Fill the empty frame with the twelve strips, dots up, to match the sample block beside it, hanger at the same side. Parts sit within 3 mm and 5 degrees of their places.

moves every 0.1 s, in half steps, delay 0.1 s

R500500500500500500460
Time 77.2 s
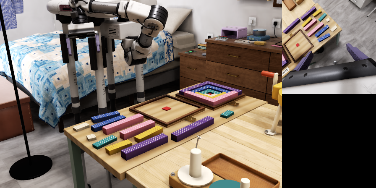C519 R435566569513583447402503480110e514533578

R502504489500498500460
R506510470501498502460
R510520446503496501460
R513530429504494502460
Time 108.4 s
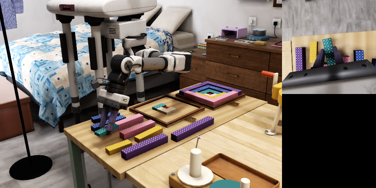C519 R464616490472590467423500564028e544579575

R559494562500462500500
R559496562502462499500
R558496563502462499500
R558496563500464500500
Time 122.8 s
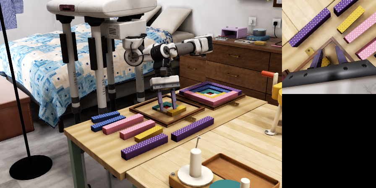C519 R519617523506590456401500487041e573573618

R471500459500538500500
R471500459500538500500
R472500461500538500500
R472500461500538500500
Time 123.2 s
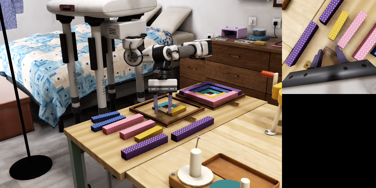C519 R513617514493590456401500515041e571576612

R472500461500538500500
R474500460500538500500
R472500461500540500500
R472500461502540499500
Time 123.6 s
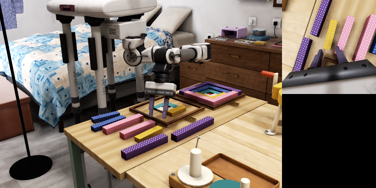C519 R507617506481590460409500542041e567579603

R472500461502538499500
R473500463500536500500
R475500466500532500500
R481508474500526500500
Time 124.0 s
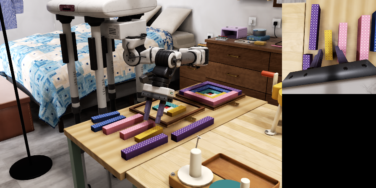C519 R501618498472590468424499565041e562582594

R486516483500518500500
R495514492
hold
R500500500499500498500
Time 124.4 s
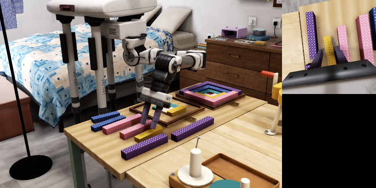C519 R499620495468590471431499573041e560583591

hold
R502502499
R502516499
R502530499
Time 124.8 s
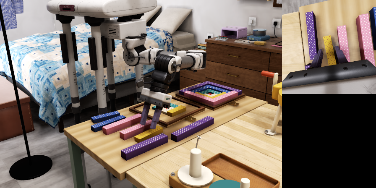C519 R499620495469590471431500573041e560584591

R500532500
R500522500
R500510500
hold
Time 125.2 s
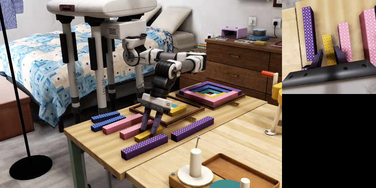C519 R499626495469590471431500573041e560586591

hold
R498500501501500502460
hold
R500500500
hold
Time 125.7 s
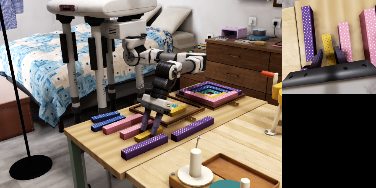C519 R499626495468590471431499573041e560586591

hold
hold
hold
hold
R500464500
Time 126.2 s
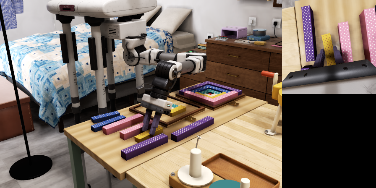C519 R499626495468590471431499573028e560586591

R501430502
R502434511499490498500
R506462520500478500500
R510482529500470500500e520488530
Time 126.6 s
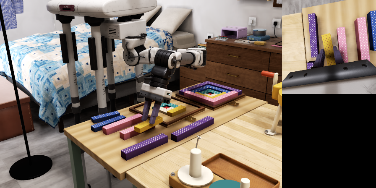C519 R499614497471590469426500567028e561579593

R510490534500464500500
R510494537500462500500
R510494537500462500500
R512496537500462500500
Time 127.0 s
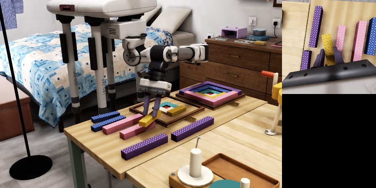C519 R502613504480590462411500545028e565576600

R512496537500462500500
R512496537500462500500
R510498537502462499500
R510498537503462501500
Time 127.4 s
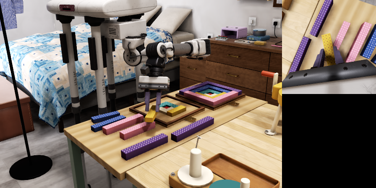C519 R504612512492590458402500519028e568571606

R511500538501462502500
R511500538500462500500
R511502538500462500500
R511502538500462500500
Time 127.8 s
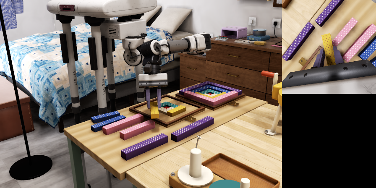C519 R507612520504590457400500491028e568566610

R511502538500462500500
R512504537502462499500
R511504538502462499500
R511506538500462500500
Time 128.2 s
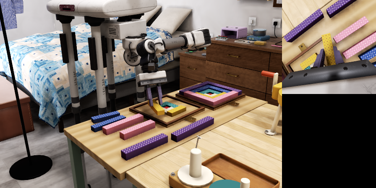C519 R509613528516590460407500464028e568561613

R512506540500462500500
R511510538501464502500
R509512535503468501500
R508516526502474499500
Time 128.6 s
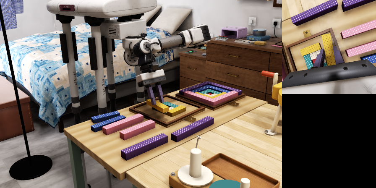C519 R512614536525590466419500442028e568558614

R505516518500482500500
R502512511500490500500
hold
hold
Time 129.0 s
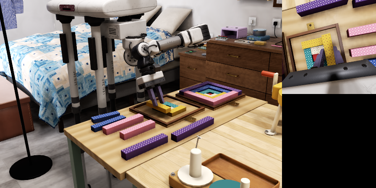C519 R513617538528590468424501435028e567558614

hold
R500520500
R503536501498500501500
R504534502
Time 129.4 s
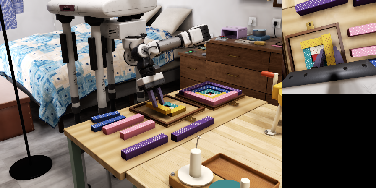C519 R513621538528590468424500435028e568560613

R504520502
R501510502
hold
R501502502
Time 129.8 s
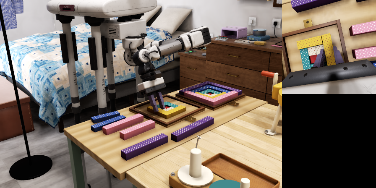C519 R513624539528590467424500435028e568561614

hold
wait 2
R500500500500500500517
hold
hold
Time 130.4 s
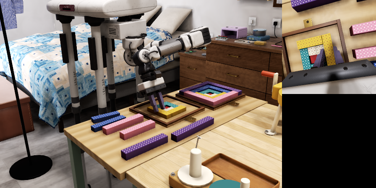C519 R513624539528590467424500435030e569561614

hold
hold
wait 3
R497472499
R493448500500504500500
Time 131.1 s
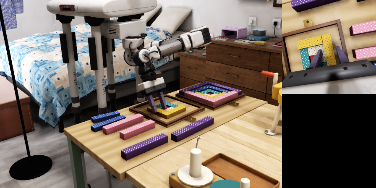C519 R513623539528590467424500435045e568560614

R484454498500514500500
R473480496502524499500
R463494495502534499500
R456494495500538500500
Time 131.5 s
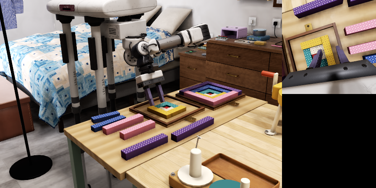C519 R509616538524590465417500444045e568558614

R455494496501540502500
R453496495501542502500
R453496495501542502500e501522487
R453496497501540502500
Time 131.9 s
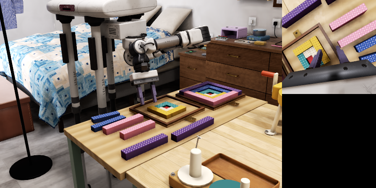C519 R499615537512591460404500471045e568561612

R453496497500540500500
R453498497500540500500
R453498497503540501500
R455498496503540501500
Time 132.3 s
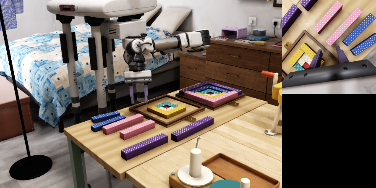C519 R489614537500591459400500500045e567564608

R455500496500540500500
R453502497500542500500
R453502497503542501500
R453502497503540501500
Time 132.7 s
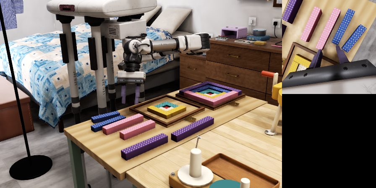C519 R480614537488592462405500530045e566568604

R456502498500540500500
R454502499500540500500
R454504499502540499500
R454504499502540499500
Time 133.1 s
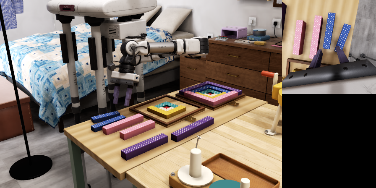C519 R471614537479592467415500553045e564570599

R454506499500540500500
R457506500500540500500
R458510498502538499500
R461512499502534499500
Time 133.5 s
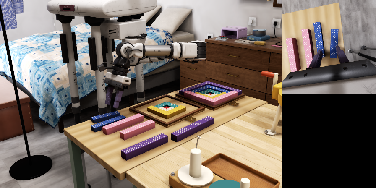C519 R461616537470592476437500578045e558574590

R469518501500528500500
R478520500500520500500e488524482
R490516499
hold
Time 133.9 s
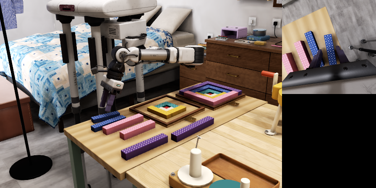C519 R455619537466593483453499588045e556579586

R500500500500500500500
hold
R500502500
R501516502
R501530502
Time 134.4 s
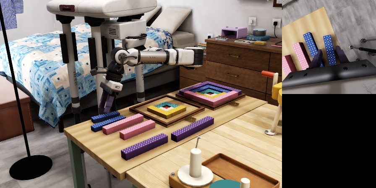C519 R455620537466593483453499588045e556579586

R500530500
R500522500
R500512500
hold
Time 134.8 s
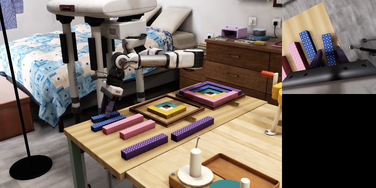C519 R455626537466593483453499588045e556581587

hold
hold
R500500500500500500460
R500500500500500500460
R500500500500500500460
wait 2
R500500500500500500464
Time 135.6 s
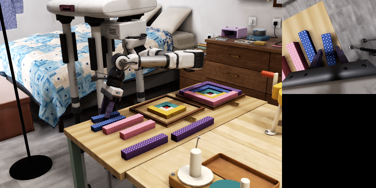C519 R455626537466593483453499588030e556582587

hold
hold
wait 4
R500462500
R505430504
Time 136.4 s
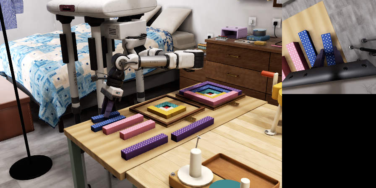C519 R455626537466593483453499588028e556582587

R529432515500498500500
R556460528500494500500
R580478538500490500500
R594488546500488500500
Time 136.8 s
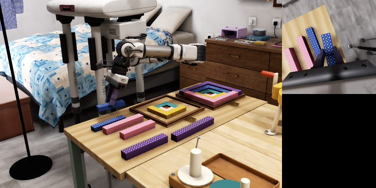C519 R465613542467593481449499586028e563576596

R599494550500488500500
R599498550502488499500e549524604
R599502550502488499500e542530609
R598506548500488500500
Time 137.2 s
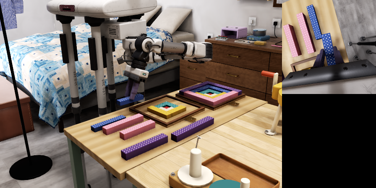C519 R486612552469592478442499581028e574581619

R594510546500488500500
R585516542502490499500
R567520533502492499500
R547520522
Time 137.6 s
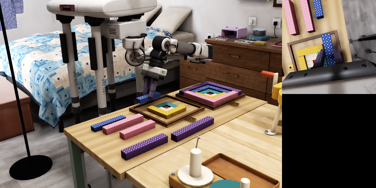C519 R504615560470592476436499577028e578588640

R524514511500498500500
R508506505
hold
hold
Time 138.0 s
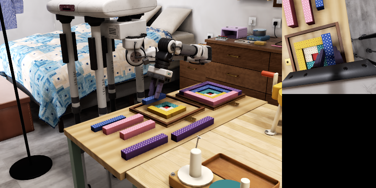C519 R507617561470592476435499576028e578590644

R501520497
R501536497
R501534497502498499500
R502520496
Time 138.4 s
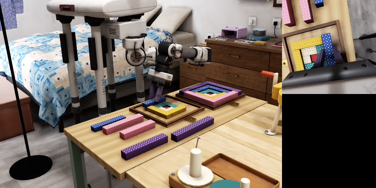C519 R507622561471593476435499576028e578592645

R501510497
R502506499
hold
hold
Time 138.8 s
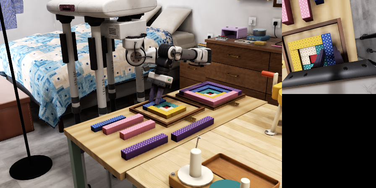C519 R507624561471593476434499576028e578593645

hold
R500502500500500500513
hold
hold
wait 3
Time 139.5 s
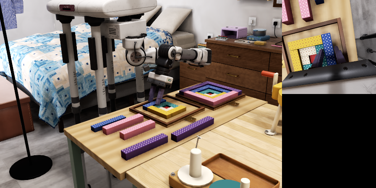C519 R507624561471593476434499575041e578593645

hold
hold
R495470496
R488446489
R468452473499502498500
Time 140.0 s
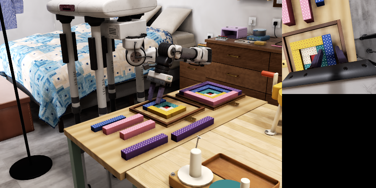C519 R506619560471593476434499575041e578589642

R447476456
R429488439498502501500
R418492429499502503500e474476383
R410494425499504503500e467480380
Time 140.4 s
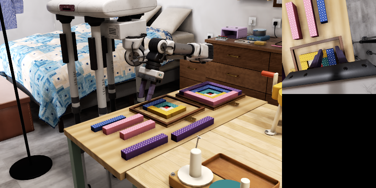C519 R492615548471593476436499576041e575583622

R411498422e456478381
R412500424498502501500e448480388
R413506425498502501500
R418510429
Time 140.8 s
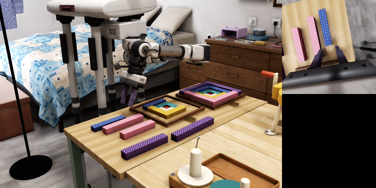C519 R473615533470592477437499578041e564579598

R424516435498502501500
R440520448
R460524464
R481516482498500501500
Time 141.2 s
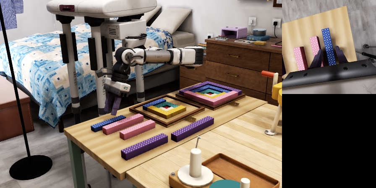C519 R460619522469592477438499578041e554578585

R494506494
hold
hold
R502516499
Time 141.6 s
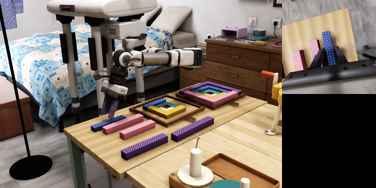C519 R459620521469592476438499578041e554579584

R502532499
R500534500
R500524500498500501500
hold
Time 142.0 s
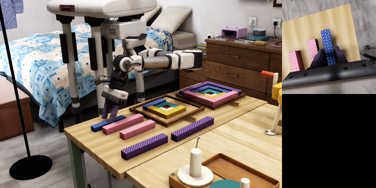C519 R459626521469592476438499578041e554582585

hold
hold
R500500500500500500460
hold
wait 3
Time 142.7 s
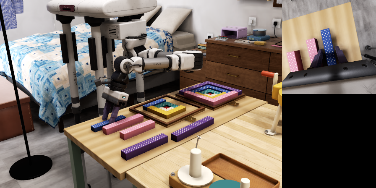C519 R460626521468592476438499578037e555582585

hold
hold
hold
R498464501
R502430503
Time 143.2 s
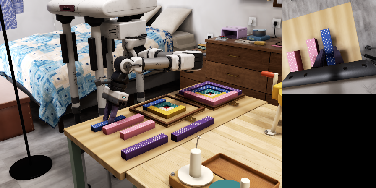C519 R460626521468592476438499578028e555581585

R518434510499490498500
R536462519500478500500
R552482528500466500500e533488543
R560488533500462500500e536486551
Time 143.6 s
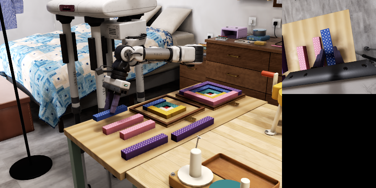C519 R465614524471592472430500572028e558575590

R563494535500460500500e537486557
R565496534502460499500
R563496535502460499500
R563496535500460500500
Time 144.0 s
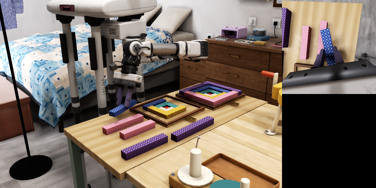C519 R478613531481592465412500548028e566572602

R565496537500460500500
R565498537500460500500
R563498535500460500500
R565498534500458500500
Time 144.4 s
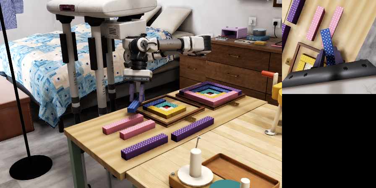C519 R492612538492592461402500521028e571569615

R565500537502458499500
R565502537502460499500
R565502537500460500500
R565502537500460500500
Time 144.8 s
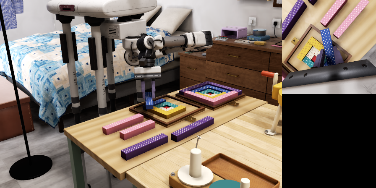C519 R505612545504592460400500491028e574566628

R565504537500460500500
R565504537500460500500
R563506538500460500500
R563506538502460499500
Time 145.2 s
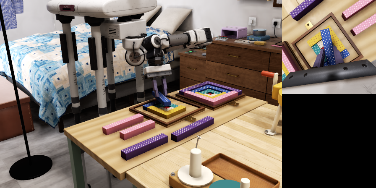C519 R519613553515592463407500463028e575565640

R560508537502462499500e502502547
R555512533500466500500
R542518525500474500500
R529518519500480500500
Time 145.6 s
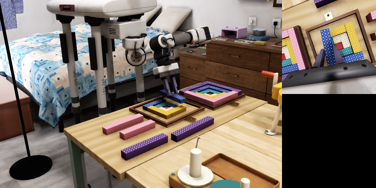C519 R531615560524592468420500440028e576566650

R515512509
hold
hold
hold
